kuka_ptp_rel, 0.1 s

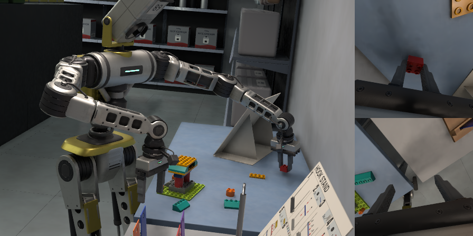R joints 83 52 -102 108 -100 74 53, 409 -223 102, 0 0 -100, 9 -100 0, 88. L joints 69 49 -93 43 -102 65 -94, 514 541 36, 2 26 -97, -100 7 -1, 30. Torso joints 467. Base. Camera 1258 -1304 675, -56 79 -23, 80 59 7

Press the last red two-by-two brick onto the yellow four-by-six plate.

R: PTP_REL {A1 -0.02, A2 0.01, A3 -0.02, A4 0.04, A5 -0.05, A6 -0.03, A7 0.05}
L: PTP_REL {A1 2.23, A2 2.54, A3 -2.02, A4 8.08, A5 -0.96, A6 2.40, A7 8.80}
L: GRIP(20.6)
